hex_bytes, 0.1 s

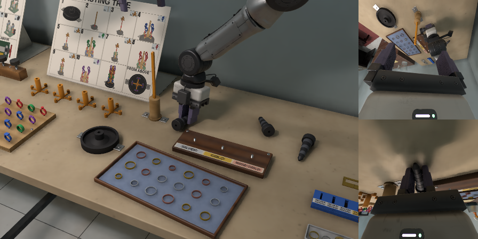R 28 654 949, -11 98 -15, 81 -1 -59, 21. L -98 350 1042, 10 96 -25, 92 0 38, 94. Base. Camera 670, 0 57 82, 100 0 0

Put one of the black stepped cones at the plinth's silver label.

8008008008057FB7F7FFA800800800800800800000800800800
